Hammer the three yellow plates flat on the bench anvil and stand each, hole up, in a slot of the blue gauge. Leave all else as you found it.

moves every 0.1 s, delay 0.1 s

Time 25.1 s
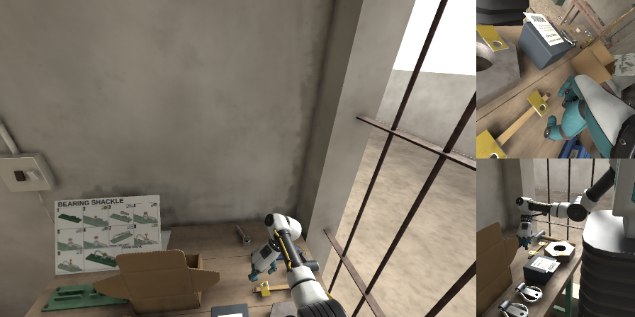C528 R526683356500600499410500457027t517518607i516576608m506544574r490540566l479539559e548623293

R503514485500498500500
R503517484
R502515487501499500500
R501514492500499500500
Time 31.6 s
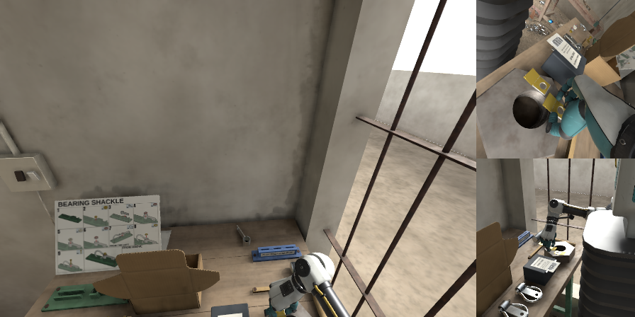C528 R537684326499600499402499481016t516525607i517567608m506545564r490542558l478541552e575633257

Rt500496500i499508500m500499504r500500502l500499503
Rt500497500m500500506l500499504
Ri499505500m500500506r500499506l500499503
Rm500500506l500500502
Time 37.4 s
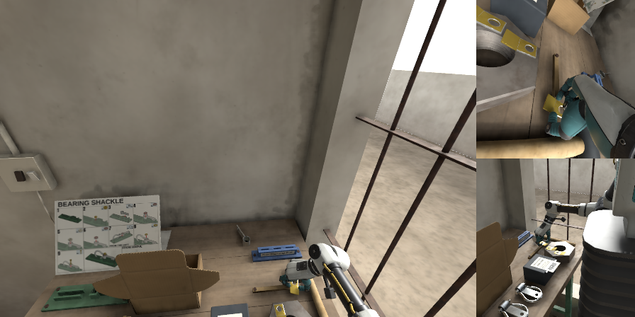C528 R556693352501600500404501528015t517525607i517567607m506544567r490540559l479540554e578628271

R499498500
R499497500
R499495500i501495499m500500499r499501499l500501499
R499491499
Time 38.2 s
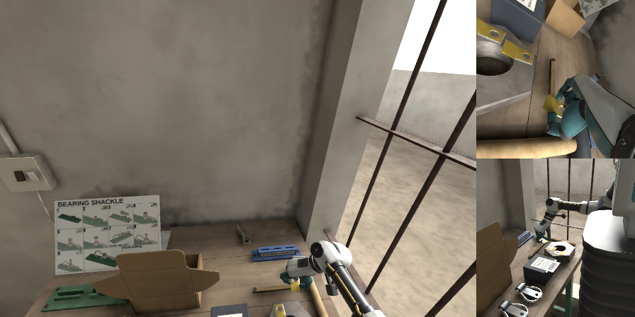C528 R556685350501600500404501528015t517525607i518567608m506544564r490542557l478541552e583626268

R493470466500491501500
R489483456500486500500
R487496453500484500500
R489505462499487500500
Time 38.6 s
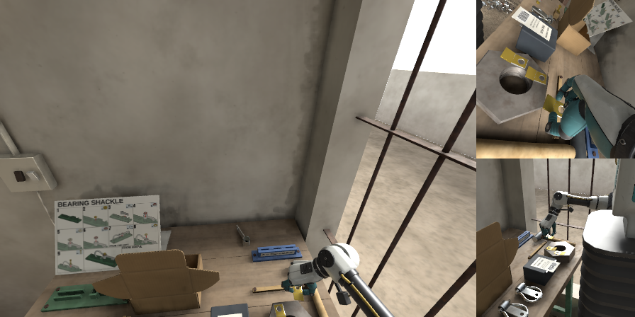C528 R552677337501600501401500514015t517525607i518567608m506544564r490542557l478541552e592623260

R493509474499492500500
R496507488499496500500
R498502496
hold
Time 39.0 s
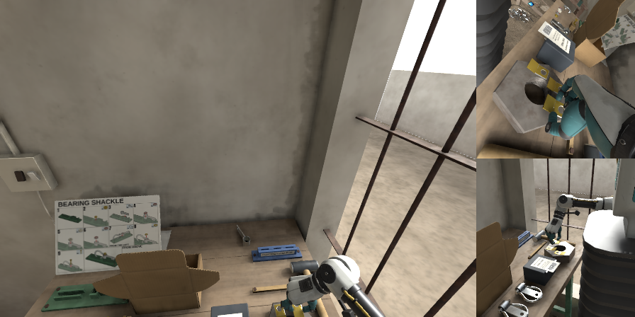C528 R550680328501600500400501504015t517525607i518567608m506544564r490542557l478541552e593623253

R499499500
hold
R498501500500499500500
R498505500500497500500
R498507500500496500500t499502499i501495498r500501500
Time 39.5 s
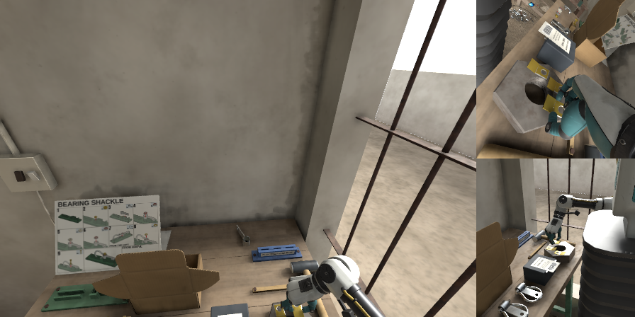C528 R550681327501600500400501504015t517525607i518567608m506544564r490542557l478541552e593624253

R498507500
R498505499t499501499i500497499
Rt501500500i499500500r500499500
Rt500498500i499502500r500499500
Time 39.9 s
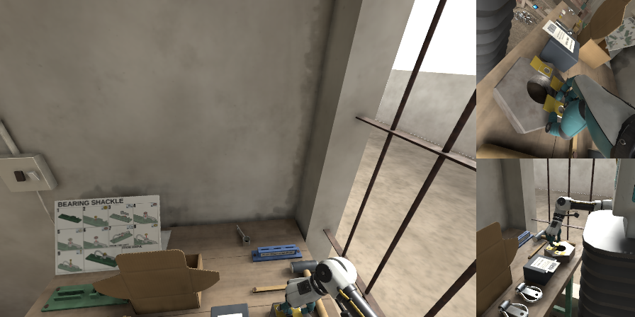C528 R550684327500600500400500500015t517525607i518567608m506544564r490542557l478542552e590626254

Rt500495500i500505500
Rt499493501i499508500m500500502r500500502l500500501
R499499500t499496500i499508500m500499506l501498503
Ri499507500m500499507r500499506l500499503
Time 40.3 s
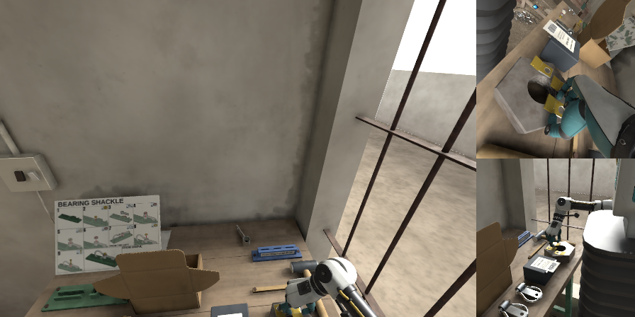C528 R550684327500600500400500500021t517521607i517570607m506544565r490541558l478541552e590626254

Rt500500499m500500506l501498504
Rm500500504r500500504l501498503
Rt500501499m500500503r500500504l501499504
Rt500504499i500497500m500500501r500500501l500500502
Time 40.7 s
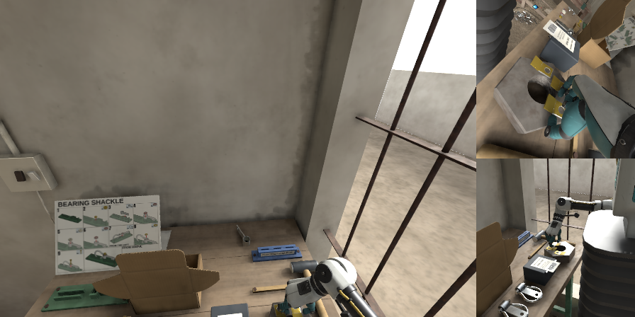C528 R550684327500600500400500500025t517520606i516576607m506544572r490541563l479539557e590626254

Rt500505499i500496499m500500497r500500498l500501499
hold
R499497500t500502500m500500497r500500497l501501497
R499488501i500499500m500500497r500500497l501501498
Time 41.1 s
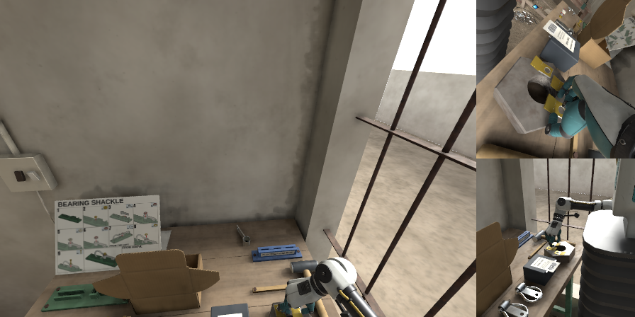C528 R550684327500600500400500500019t517524605i517573606m506543571r490541563l479539557e590626254

R499477504t500496501i500501501m500500504r500500502l500500502
R499470514r500501503l500500503
R500469524
R499474527r500500502l500500502
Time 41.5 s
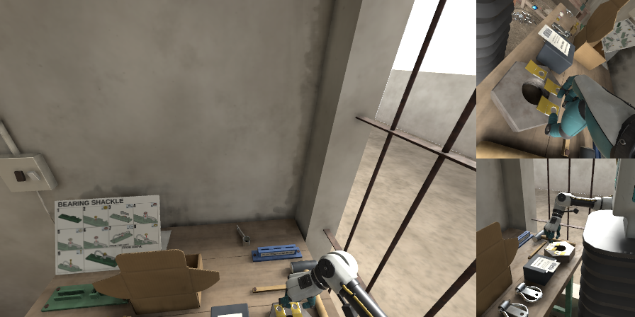C528 R550676330501600500400501500021t517522606i517573607m506543573r490541563l479540557e593623257

R499482523
R499491513
Rr500499501
R499498499
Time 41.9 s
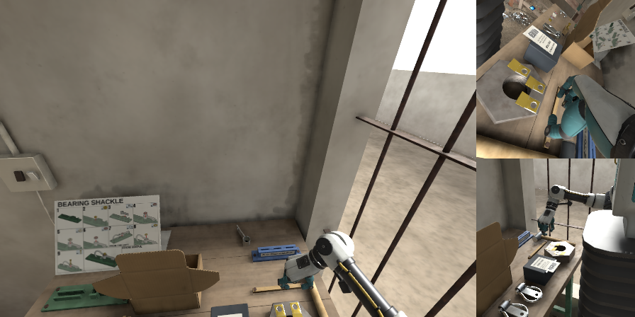C528 R550669339500600500400500500023t517520606i517573607m506543574r490541565l478540559e591622265

hold
hold
Rt500499501i500501503m500500501
Rt501495509i499508511m499501510r500500502l500499501
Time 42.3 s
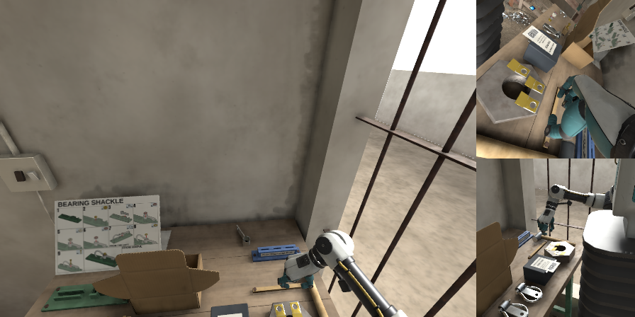C528 R550669339500600500400500500023t517520607i517574608m506543574r490540566l478540559e591622265

Rt501485516i501522516m498509531r499502526l502496513
Rt497475516i503529513m498537547r496528551l499509538
Rt497475508i504523505m498559539r496552552l494541547
Rt499483501i504510500m499553520r498564529l491563531
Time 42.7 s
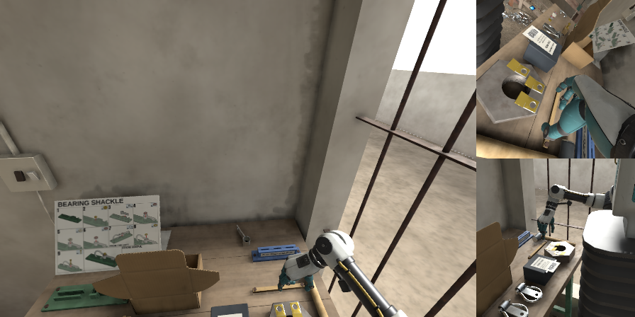C528 R550669339500600500400500500077t515497625i519604624m504574622r487562616l478547597e591622265

Rt500492499m500531503l494555507
Ri501499501m500511500l499526495
Rt500498500m500504500r501507499l500511495
Rt500501501m500499500r500500499l500503499
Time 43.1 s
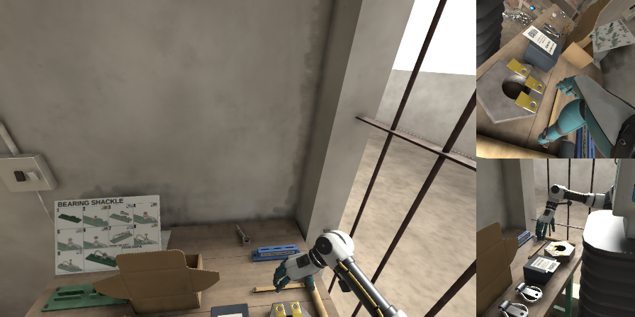C528 R550669339500600500400500500096t515489623i521605624m504606626r487605622l472600605e591622265

R499498503500506500500t500511501i500485501m500488500r500489500l500495502
R499497508500516500500i500487501
R499495515500527500500t500514501i500488500m500489500r500488500
R499493520501537500500t500512500i500491500m500489500r500488500l500492503
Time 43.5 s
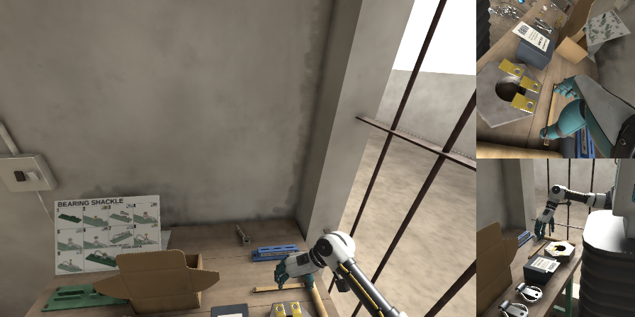C528 R550668342500600499402500521077t515500625i521591626m504594626r487594622l472595606e592622263

R499492523501544500500t500512500i500490500m500489500r500488500l500487503
R499492525501547500500t500505500i500492500m500489500r500494500
R500493523501548501500t500504500i500500499m500500499r500496500l501495501
R504495519501549502500t500503500i500498500m500496500r500497500l500499500
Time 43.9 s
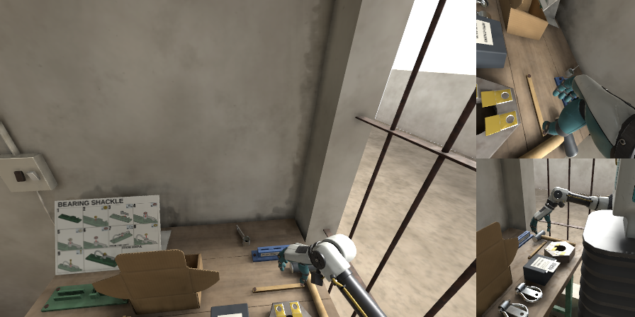C528 R550666351500600500428500569057t515510625i521581626m504583626r487584622l472583609e589625260

R509497513501549503500m500499500
R514498507501548505500t500506500i500495500m500496500l500499500
R517499503502548506500t500501500i500499500m500499500
R519501501502548506500t500506499i500497499m500498499
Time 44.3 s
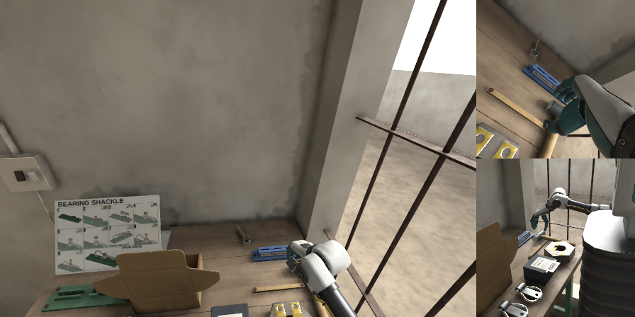C528 R555665356494600502489497599051t515514625i521579626m504581625r487581622l472583609e579632255

R518501500502548506500t500498500i500501500m500499500
R518501500501548507500
R517503500502549507500
R517507500502549506500
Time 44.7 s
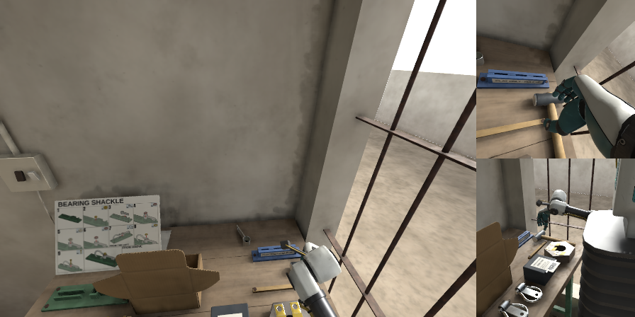C528 R563666357487598513561498579051t515514625i521580625m504580625r487581622l472583609e567636253

R516514499502548504500
R515521498503545503500
R512523498503539501500
R510520498502531500500
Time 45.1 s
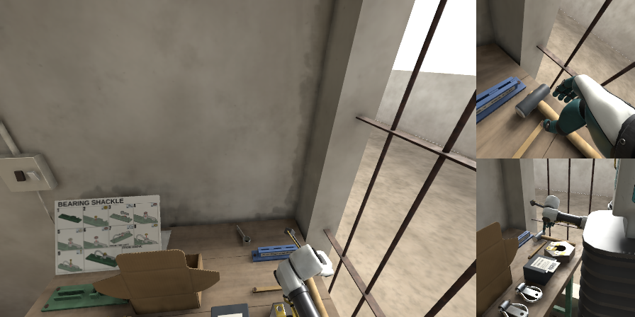C528 R570672356492597522594500534052t515513625i521580625m504580625r487581622l472583609e559638257

R506512498501519500500
R502505498501508500500
R499500499
hold
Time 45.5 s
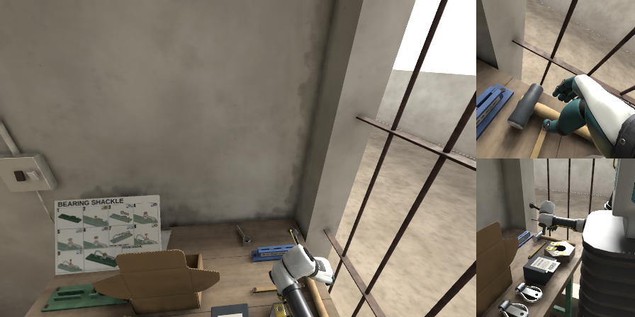C528 R572677356497597526599500511052t515513625i521580625m504580625r487581622l472583609e554638261

hold
hold
R499500501t500501500i500499500m500499500r500499500
R499510507500501500500t500503500i500498500r500497500l500497500
R498519512t500511499i500494500m500497500
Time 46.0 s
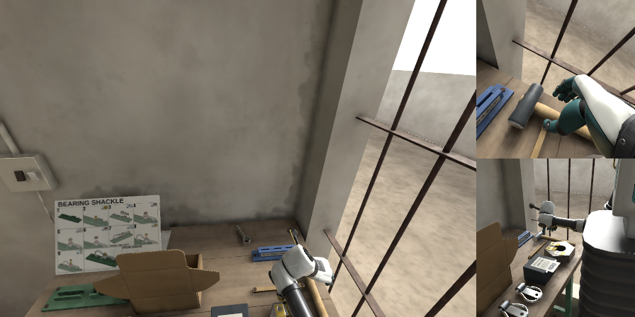C528 R572678357497597526599500511051t515513625i521580625m504580625r487581622l472583609e554637262

R498522512500501500500t500504500i500498500m500499500
R498520508500501500500t500511498i500494499m500496499
R499518503t500496500i500501500m500499500
R499516500
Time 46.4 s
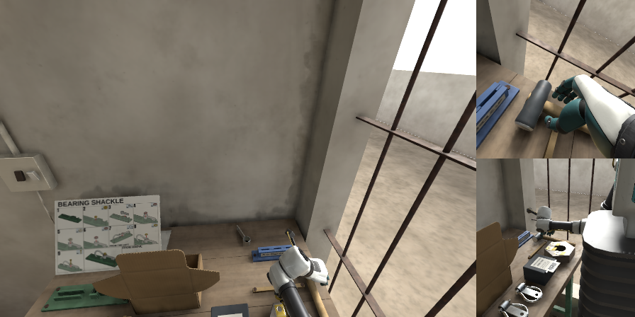C528 R572686361498597525600500510041t515521624i521576625m504578625r487578622l472580609e551637265

R499509499
R499502500
hold
Rt500506500i500494500m500494500r500494500l500495500
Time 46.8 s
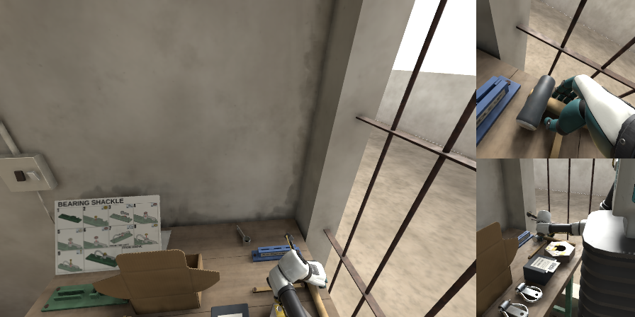C528 R572691361498597525600500509045t515517624i521577625m504577625r487578622l472580609e551636267

Rt500512500i500488500m500488500r500488500l500489500
Ri500488500m500488500r500488500l500489500
Rt500510500i500487500m500488500r500488500l500489500
Rt500509500i500499500m500495500l500495500
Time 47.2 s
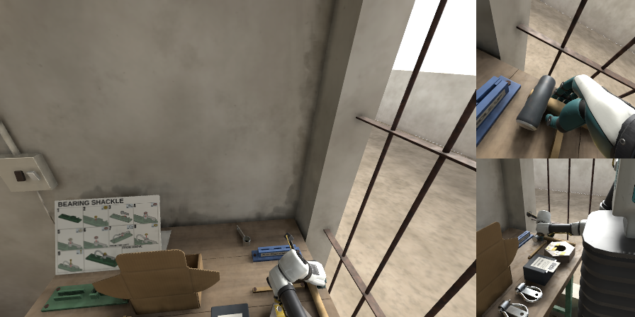C528 R572691361498597525600500509026t515526624i521567626m504567625r487569622l472571609e551636266

Rt500503500m500499500r500495500l500494500
Rt500504498i500494498m500498499r500494500l501499500
Rt501514495i500486497m501495498r500498499l501498499
Rt503525490i500482494m501492496r500497499l501497499
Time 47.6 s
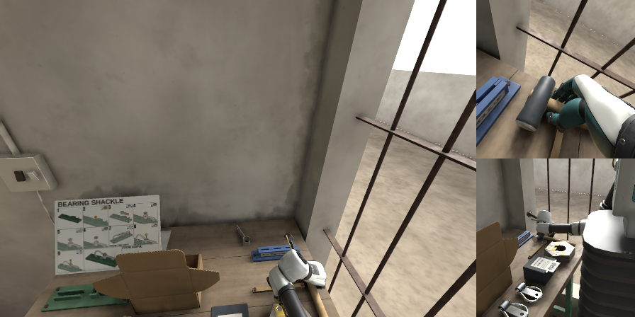C528 R572691361498597525600500510020t515529625i521565626m504564626r487563622l472566610e551636266

Rt503527490i499483494r500497499l500498500
R498499499t503527490i499483494m500492498r500498500l500499500
Rm500493498l500499500
Rt502522491i499482494r500498500l500498500
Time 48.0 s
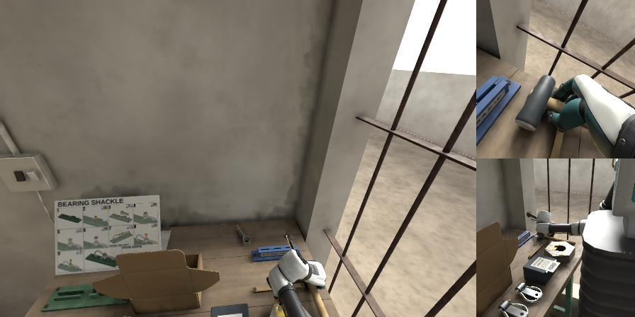C528 R571691361498597525600500510011t516534623i521562625m504559624r488561621l473564609e550636266

Rt501515494i499482494m500497499r500496499l500498500
Rt501512496i499484495
Rt501511496i499485495m500499500l500498500
R499497499500502508500t501510497i499488496m500501501r500500501
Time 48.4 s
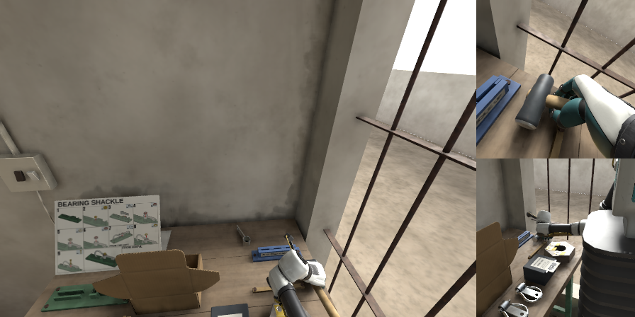C528 R571691361498597525600500510001t515540621i521559625m504553622r488558620l473563609e550636266

R498496497498506521500t501507498i500490497r500501501
R497495497497510532500t501503499i500492498m500503502r500502501l500499500
R497495497497512536500i500494498r500502501
R498495498498514536500t501502499
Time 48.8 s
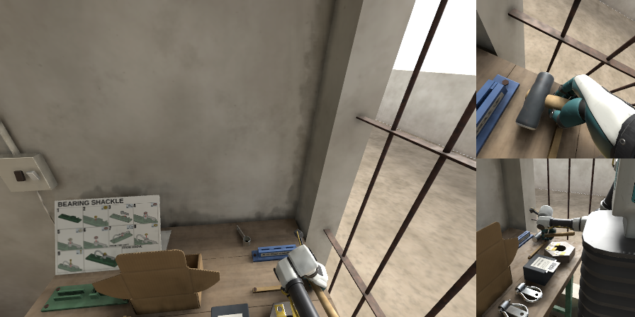C528 R570691360475594524597526501002t515538622i521557625m504554623r488557620l473561609e558635267

R497494499498515535500t501502500i500494499m500499500r500502501l500499500
R497494499498512528500t502509497i499491498m500497499r500500501
R498494500499507515500t503519493i499486495m500495498r500498500
R498491500503501501500t503522491i499485494r500496499l500498500
